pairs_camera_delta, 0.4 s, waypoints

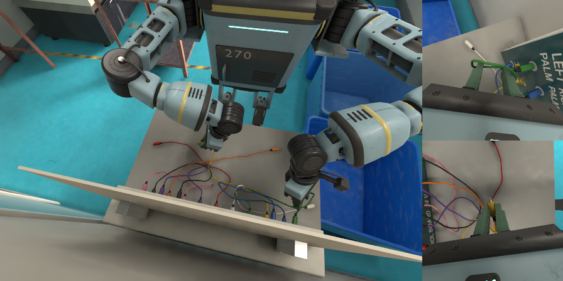R -28 10 719, -41 35 84, 9 -90 42, 13. L 274 183 583, 24 74 63, -72 57 -40, 37. Base. Camera 765, -3 -43 -90

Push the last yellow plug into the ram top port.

R: position x=+3 y=-1 z=+0 rotation rx=+0.0 ry=+0.2 rz=+0.1 grip=-12 | L: position x=+12 y=+2 z=+8 rotation rx=+2.0 ry=+0.7 rz=-2.4 grip=-10 | base forward=+0 left=+0 turn_left=+0.0
